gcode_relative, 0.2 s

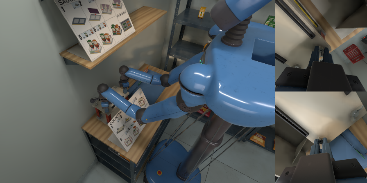R 599 -31 1032, 0 0 -100, 81 -59 -1, 12. L 604 200 1030, 0 0 -100, -60 80 1, 16. Base. Camera 54 691 1984, 35 -59 -73, -85 -53 2

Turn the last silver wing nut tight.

T1 G91 G1 X0.0 Y0.0 Z0.0 A0.0 B-0.1 C-25.1 S12.0
T2 G91 G1 X0.0 Y0.0 Z0.0 A0.0 B-0.1 C-11.8 S11.2
